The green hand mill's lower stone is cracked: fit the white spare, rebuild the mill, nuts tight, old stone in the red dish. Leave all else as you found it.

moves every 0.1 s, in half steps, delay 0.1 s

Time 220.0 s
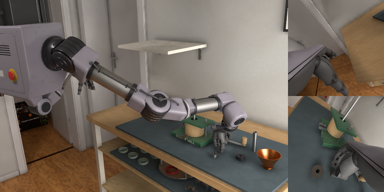C518 R572657532500600500488500599025t515527624i522567625m505566626r489540567l473538560e503590489 L401626678500600500443500418096t515512623i526395624m505394625r484394622l460398603e358620596

Rt500502499i500499500m500498499r500500499
Rt501508498i500496499m500496498r500500497l500500498
Rt501512497i500495499m500495498
Rm500495498r500500497l500500497
Rt501512497i500494498m500494498r500500497
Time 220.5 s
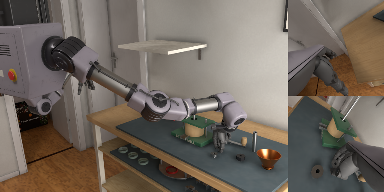C518 R572657532500600500488500599022t515529624i522567625m505565625r489540564l473538558e503590489 L401626678500600500443500418096t515512623i526395624m505394625r484394622l460398603e358620596

R500496500i499493498m500493498r500500497l500500498
R500486500t501512497r500500497l500500498
R500468500r500500497l500500498
R500440500t501513497l500500498
R496418504t501514496i499493498r500501497l500501498
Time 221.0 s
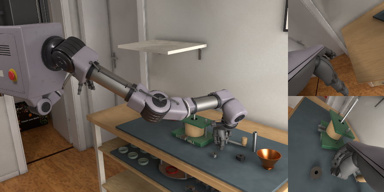C518 R572650532500600500488500599022t515529624i522566625m505564625r489540559l473538555e503588484 L401626678500600500443500418096t515512623i526395624m505394625r484394622l460398603e358620596

R483406511t501515496i499492498l500501498
R469406522t502516495i499491498m500492497l500501498
R454410534r500501499l500501498
R446414541
R444416545502502500500r500501499l500501499
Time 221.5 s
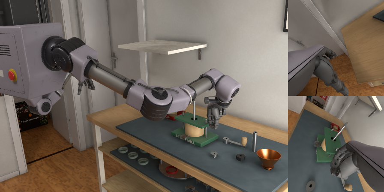C518 R563627538500600499488501599021t515529624i522566625m505564625r488542556l472539551e503578468 L401626678500600500443500418096t515512623i526395624m505394625r484394622l460398603e358620596

R444418543
R444418543
R442418545
R443426555
R447442563500502502500
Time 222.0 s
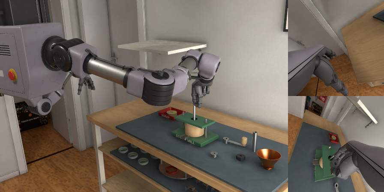C518 R548606550501600500489501599021t515529624i522566625m505564625r488542556l472540551e505565461 L401626677500600500443500418096t515512623i526395624m505394625r484394622l460398603e358620596

R456474580
R467506592
R477536599502502500500
R485552595
R492570576
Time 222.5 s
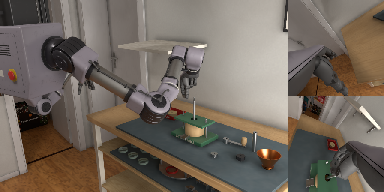C518 R540608572500600500491500600021t515529624i522566625m505564625r488542556l472540551e500594490 L401626678500600500443500418096t515512623i526395624m505394625r484394622l460398603e358620596

R495580558
R496576532
R497562512
R500542500
R502526498
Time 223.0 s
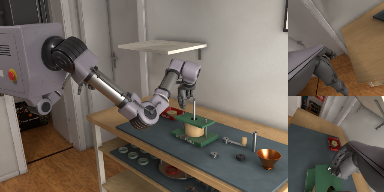C518 R539624580500600500491500600021t515529624i522566625m505564625r488542556l472540551e492603502 L401626678500600500443500418096t515512623i526395624m505394625r484394622l460398603e358620596

R502512500
R500506500
hold
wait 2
R502500500
R504502498498502502500
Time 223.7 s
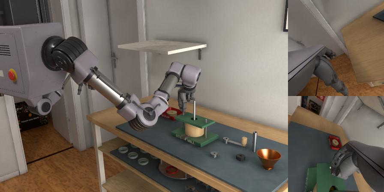C518 R539627580500600500491500600021t515529624i522566625m505564625r488542556l472540551e491605501 L401626678500600500443500418096t515512623i526395624m505394625r484394622l460398603e358620596

R504506498498502504500
R502508500
R500510500
R500510500
R500510500
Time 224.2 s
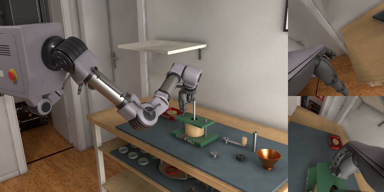C518 R540628580498600499492501600021t515529624i522566625m505564625r488542556l472540551e491605502 L401626678500600500443500418096t515512623i526395624m505394625r484394622l460398603e358620596

R500510500
R500510500
R500510500
R500508500
hold
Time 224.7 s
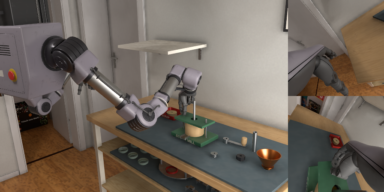C518 R540631580498600499492501600021t515529624i522566625m505564625r488542556l472540551e490606502 L401626678500600500443500418096t515512623i526395624m505394625r484394622l460398603e358620596

hold
Rt501512497i499493498m500495498
Rt500504499i500498499m500498499
Rt500499500i500501500m500501500
hold
Rt500499500i500501500m500501500
Rt500499500i500501500m500501500
Rt500497500i500503500m500503500
Rt500494500i501506500m500508500r500499503l500499502
Rt500491500i501509500m500511500r500499505l500499504
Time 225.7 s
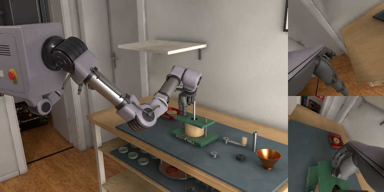C518 R540631580498600499492501600031t515525624i523571625m505569625r488542556l472540551e490606502 L401626678500600500443500418096t515512623i526395624m505394625r484394622l460398603e358620596

Rt500490500i501509500m500511500r500499505l500499504
Rr500499506l500499505
Rm500503500r500499505l500499504
Rr500499504l500499504
hold
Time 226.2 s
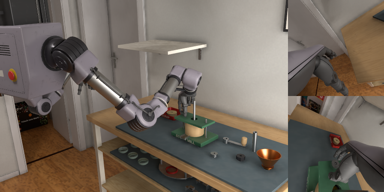C518 R540631580498600499492501600050t515515624i523580625m505580625r489540565l473538559e490606502 L401626678500600500443500418096t515512623i526395624m505394625r484394622l460398603e358620596

Rr500500501
R499498510500500498500
R497496522500500496500
R482498529
R470500532
R472500541
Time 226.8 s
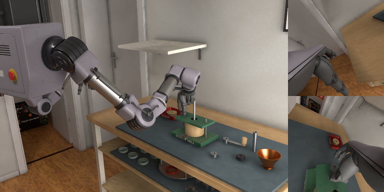C518 R538631584500600499492501600053t514512624i523580625m505580625r489540566l473538559e487608507 L401626678500600500443500418096t515512623i526395624m505394625r484394622l460398603e358620596

R487500551t502504500
R509500551t501508500
R532498540t498511500
R545496512t495508500
R545498488t495504500
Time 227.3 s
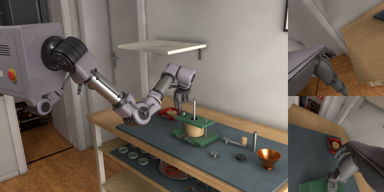C518 R537631594500600499492501600050t519515624i523580625m505580625r489540566l473538560e485607518 L400626678500600500443500418096t515512623i526395624m505394625r484394622l460398603e358620596

R528502467t499499500
R508502458t500497500
R486500459t501496500
R468502466t502493500
R457504488t503493500
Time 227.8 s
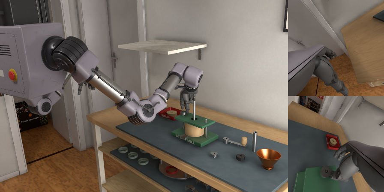C518 R543631588501600499492501600046t512519624i523580625m505580625r489540566l473538560e489605512 L401626678500600500443500418096t515512623i526395624m505394625r484394622l460398603e358620596

R453504514t506498501
R466502536t506502501
R485500547t505507501
R512498547t503510500
R530498536t499512500
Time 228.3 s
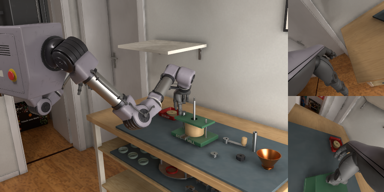C518 R535632590500600499492501600059t519505625i523580625m505580625r489540566l473538560e485609513 L401626677500600500443500418096t515512623i526395624m505394625r484394622l460398603e358620596

R544498510t496509499
R543500486t495505499
R526500467t497499500
R508500458
R486502459t499494501
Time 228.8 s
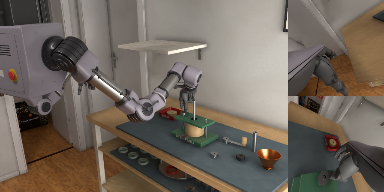C518 R543631592500600499492501600045t516520624i523580625m505580625r489540566l473538560e489604517 L401626678500600500443500418096t515512623i526395624m505394625r484394622l460398603e358620596

R468504466t501492501
R455504488t503491501
R451504513t506496500
R466502536502500502500t506501500
R485500547t505506500
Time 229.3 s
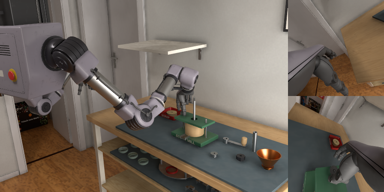C518 R536632587500600499492501600060t514505624i523580625m505580625r489540566l473538560e486608511 L401626677500600500443500418096t515512623i526395624m505394625r484394622l460398603e358620596

R510498545t503510500
R530498536t499512500
R543498512t496510499
R545498488t494506499
R528500467t496501500
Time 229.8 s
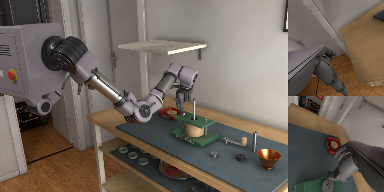C518 R541631594500600500492500600048t518517624i523580625m505580625r489540566l473538560e488605519 L401626678500600500443500418096t515512623i526395624m505394625r484394622l460398603e358620596

R508502458t497498501
R484502461t499496501
R470504464t501492501
R474504467t503493500
R484504469t506496500
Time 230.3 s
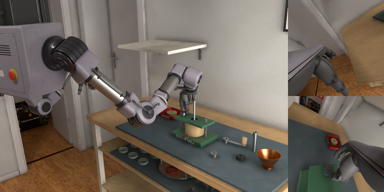C518 R542631585501600500492500600050t510515624i523580625m505580625r489540566l473538560e489606509 L401626678500600500443500418096t515512623i526395624m505394625r484394622l460398603e358620596

R495502480t503500500
R501498488t500501500
R500500494
hold
Rt500501500
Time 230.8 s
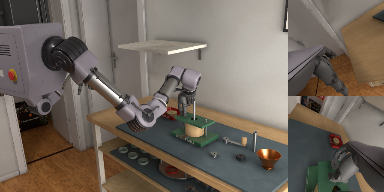C518 R539632580500600500492500600052t515513624i523580625m505580625r489540566l473538560e489606502 L401626678500600500443500418096t515512623i526395624m505394625r484394622l460398603e358620596

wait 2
R500486500
R500468500
R502440500
R502420498
R501408490
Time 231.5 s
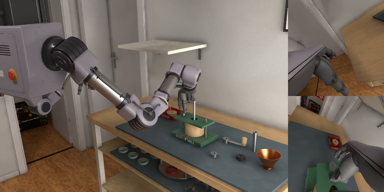C518 R540623580500600500492500600051t515514624i523580625m505580625r489540566l473538560e493603502 L401626678500600500443500418096t515512623i526395624m505394625r484394622l460398603e358620596

R499414476500498500500
R497444446500492500500
R494478416500484500500
R495504398500480502500
R502516394500480502500
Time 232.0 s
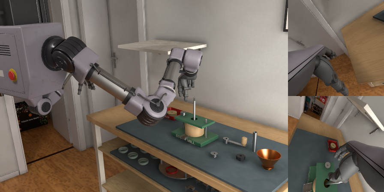C518 R539609570501600500486500599051t515514624i523580625m505580625r489540566l473538560e500593487 L401626678500600500443500418096t515512623i526395624m505394625r484394622l460398603e358620596

R513528399500482502500
R525538401500482502500
R539546412500482502500
R548552422500482500500
R554560427500482500500
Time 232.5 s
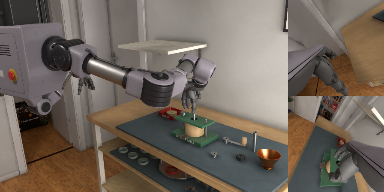C518 R544616545500600499470501595051t515514624i523580625m505580625r489540566l473538560e504565459 L401626677500600500443500418096t515512623i526395624m505394625r484394622l460398603e358620596

R556560427500482500500
R558560427500484500500
R558562429500484500500
R549568439498486500500
R539576450498486498500
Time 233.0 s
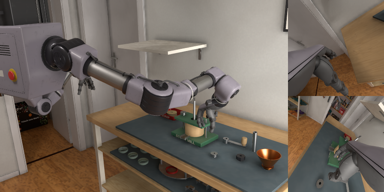C518 R560633524500600501454499589051t515514624i523580625m505580625r489540566l473538560e503578469 L401626677500600500443500418096t515512623i526395624m505394625r484394622l460398603e358620596

R521570473
R509560490
R502540500
R500526500498500500500
R502512500
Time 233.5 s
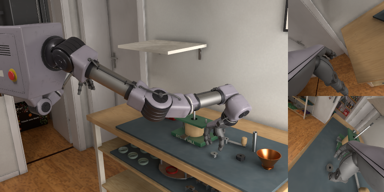C518 R564648520500600500450500587051t515514624i523580625m505580625r489540566l473538560e503585478 L401626678500600500443500418096t515512623i526395624m505394625r484394622l460398603e358620596

hold
R500502500
hold
hold
hold
R500510500t500503500i500497500m500497500
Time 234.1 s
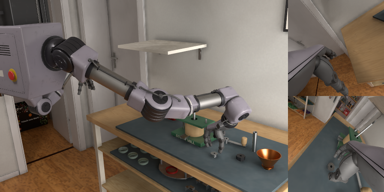C518 R564649519500600500450500587051t515514624i523580625m505580625r489540566l473538560e503585479 L401626678500600500443500418096t515512623i526395624m505394625r484394622l460398603e358620596

R500522500t500504500i500498500m500498500
R498530502t500501500i500499500m500499500
R500528502t500502500i500499500m500499500
R500524500t500508499i500495499m500495499r500500499l500500499
R500514500t500502500i500499500m500499500r500500501l500500499
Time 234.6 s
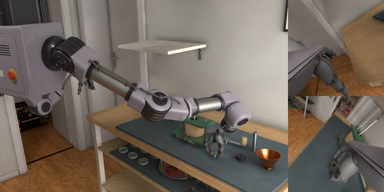C518 R564655520500600500450500587043t515518624i523576625m505576625r489540566l473538559e503587484 L401626678500600500443500418096t515512623i526395624m505394625r484394622l460398603e358620596

R500508498t500499500l500500501
Rr500500501l500500501
R500502500
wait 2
Rt500504500i500497500m500496500
Rt500507500i499493500m500493500
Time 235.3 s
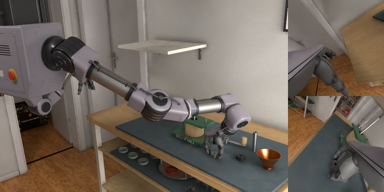C518 R564656519500600500450500587044t515517624i523577625m505576625r489540566l473538560e503588484 L401626678500600500443500418096t515512623i526395624m505394625r484394622l460398603e358620596

Rt500510500i499490500m500490500
Rt500507500m500496500
Rt500504499i500498499m500498499r500500499l500500499
Rt501510498i500496499m500495498r500500497l500500497
Rt501514496i500494498m500492497
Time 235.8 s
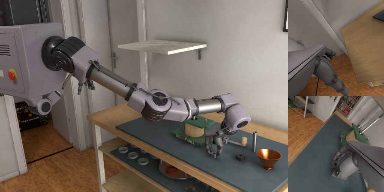C518 R564656519500600500450500587026t515527624i522567625m505568625r489540566l473538560e503588484 L401626678500600500443500418096t515512623i526395624m505394625r484394622l460398603e358620596

Rt501509498m500494499r500500497
Rt500509498r500500497l500500498
R502500502m500494499r500500497l500500498
R502494502t500510497m500494498r500500497l500500498
R500482502t501511497i500494499m500493498r500500497l500500498
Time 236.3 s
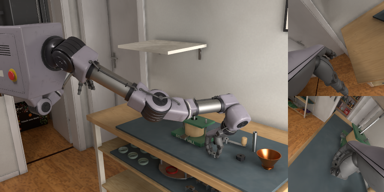C518 R564656520500600500450500587023t515529624i522566625m505566625r489540561l473538555e503588485 L401626677500600500443500418096t515512623i526395624m505394625r484394622l460398603e358620596

R500458500t501512497l500501498
R502432502r500501497l500501498
R502420508500502500500t501513497i500493499l500501498
R499432518500504500500t501515496i499493498m500492497l500501498
R499452526500514500500r500501499
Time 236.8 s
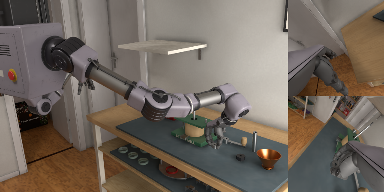C518 R564644521500600500451500587022t515529624i522566625m505566625r488541557l473539553e503584477 L401626677500600500443500418096t515512623i526395624m505394625r484394622l460398603e358620596

R498464532500526500500l500501499
R498468538502534502500r500502499l500501499
R498468544502536502500
R497466552502538500500
R497468554500538500500
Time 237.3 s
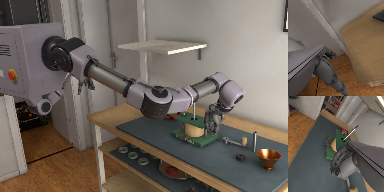C518 R563633531500600500475500597022t515529624i522566625m505566625r488543556l472540551e503578467 L401626677500600500443500418096t515512623i526395624m505394625r484394622l460398603e358620596

R497470552500536500500
R497468554500538500500
R497468552500538498500
R497468552502538500500
R497472548502536500500
